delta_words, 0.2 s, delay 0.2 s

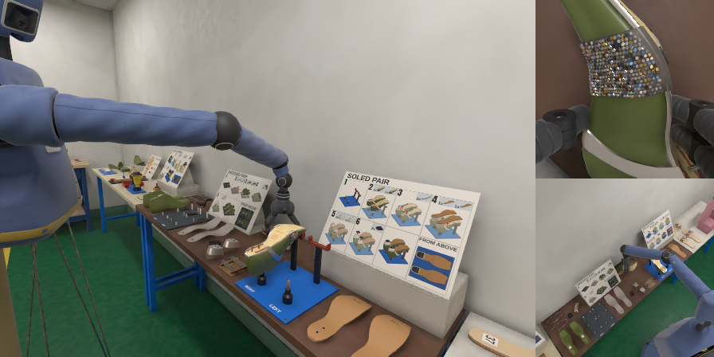R 78 502 1176, -1 100 -2, -100 -1 1, 71, tips 0 -42 173, 15 46 178, -15 56 178. Base. Camera 537, 1 19 98, 100 -3 0

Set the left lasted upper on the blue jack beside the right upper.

R left 11 down 1 near 9 tipaway 0 close 15t500540484i500462490m500461493
